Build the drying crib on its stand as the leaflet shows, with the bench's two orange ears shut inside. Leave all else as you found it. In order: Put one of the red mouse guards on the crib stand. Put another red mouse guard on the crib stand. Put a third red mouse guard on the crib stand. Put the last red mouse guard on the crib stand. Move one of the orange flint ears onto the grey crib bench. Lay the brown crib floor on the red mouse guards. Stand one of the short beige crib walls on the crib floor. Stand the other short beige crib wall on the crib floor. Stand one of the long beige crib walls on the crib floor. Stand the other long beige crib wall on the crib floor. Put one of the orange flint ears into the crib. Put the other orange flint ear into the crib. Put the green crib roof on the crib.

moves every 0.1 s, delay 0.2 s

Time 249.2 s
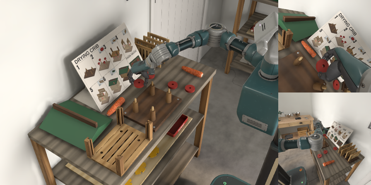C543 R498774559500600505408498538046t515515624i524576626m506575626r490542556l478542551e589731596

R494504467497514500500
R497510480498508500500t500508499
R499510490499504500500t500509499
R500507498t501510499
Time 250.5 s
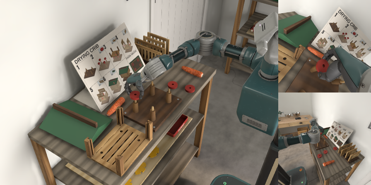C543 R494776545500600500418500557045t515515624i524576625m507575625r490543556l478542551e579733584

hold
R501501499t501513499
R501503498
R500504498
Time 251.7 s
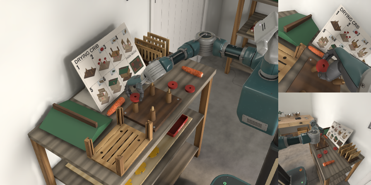C543 R494780545500600500418500557045t515515625i524576626m506576625r490543556l478542551e579734584

R500506499t500509499m501496499r500500501l500500501
R501506499t500511499i499495500m500495499
R501505499t501512499r500500499
R501505499m500494499l500500499
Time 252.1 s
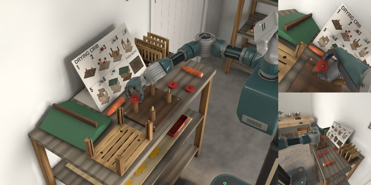C543 R494783545500600500418500557045t515515624i524576625m506576625r490543557l478542552e579735584

R501505499i499494499
R501506499t500509499i499495499m500495499
R501505499t500508499
R500504499t500508499i499496499m500496499
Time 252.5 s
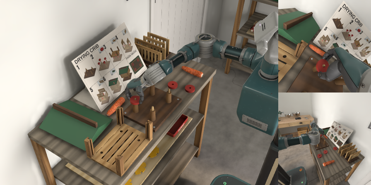C543 R494785545500600500418500557045t515516625i524576626m506576625r490543556l478542551e579737584

R500502499t500507499r500500501l501500501
Rt500508499
Rt501510499
Rt501512498i500495499m500495499
Rt501509499i500496500m500496499
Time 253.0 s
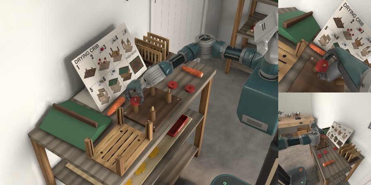C543 R494786545500600500418500557047t515514625i524577625m506576625r490543557l478542552e579737584

Rt500503500i500499500m500499500
R501499499t500499500i500501500m500501500
Rt500498500i499501500m500501500
R500497499t500498500i499502500m500502500
R500491499t500497500i500503500m500502500
R503484502t500495500i500506500m500507500r500499501l500499501
R513482517t500493500i500509500m500509500r500498503l500498503
R524484535t500495500i500507500r500497504l500499503e525493532
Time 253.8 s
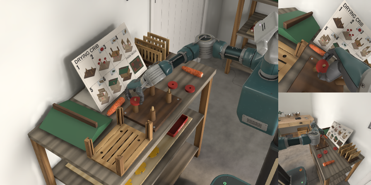C543 R494784545500600500418500557052t515512625i524579625m506578625r490543557l478542552e579736585

R534494549r500499506l501498503e539496544
R539504554l501499505e546502545
R543512554e550506542
R544511552r500500502e554507538
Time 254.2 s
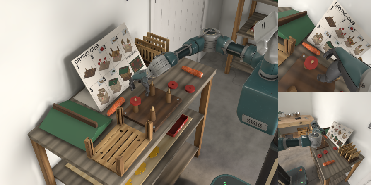C543 R504780559499600500418499557065t515506625i524587625m506587625r490540562l478539555e593734600

R547510549r500500502e559504535
R550509546r500500502l500500501e561502530
R553510542
R552510537
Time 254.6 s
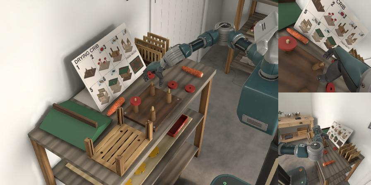C543 R523784580499600500418499557066t515506624i524587625m506587625r490540565l479539559e617736614

R543514528
R532518520
R517520510
R506516503
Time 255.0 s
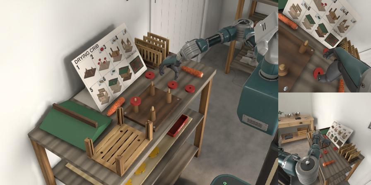C543 R544790595500600500418500557066t515506624i524587625m506587625r490540566l478539560e638738619

R500509499
R500503498
hold
hold
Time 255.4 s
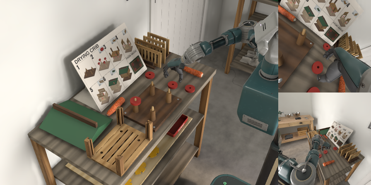C543 R545795596500600500418500557066t515506624i524587625m506587625r490540566l478539560e640740619

hold
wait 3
R500507499t500501500i500499500m500499500
R500514499t500507500i500496500m500497500r500500499l500500499e499503499
R500522499t500502500i500498500m500498500r500500501l501500500
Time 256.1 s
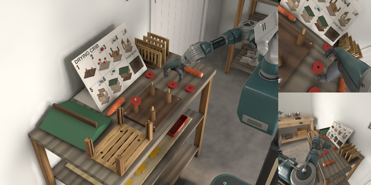C543 R545795596500600500418500557066t515506624i524587625m506587625r490540566l478539560e640740619

R499523499500500500500t500505500i500497500m500497500r500500499
R500521498t500499500i500501500m501500500r500500501
R500513499i500501500m500501500
Ri500501500m500501500
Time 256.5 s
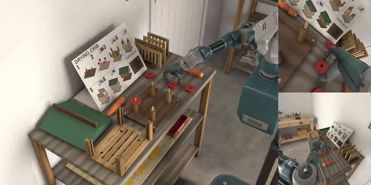C543 R545804596500600500418500557058t515511625i524584625m506584625r490540566l479539560e639744618

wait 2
Rt500502500i500497500m500497500
Rt500505500i500495500m500495500
Ri500495500m500495500
Rt500504500i500495500m500495500
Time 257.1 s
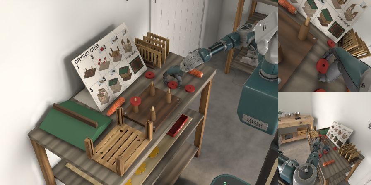C543 R545806596500600500418500557058t515510625i524584625m506583625r490540566l479539560e639744618

Rt500504500i500495500m500495500
Rt500504500
Rt500502500i500499500m500499500r500500499
Rt500507499i500498500m500497499r500500498l500500498
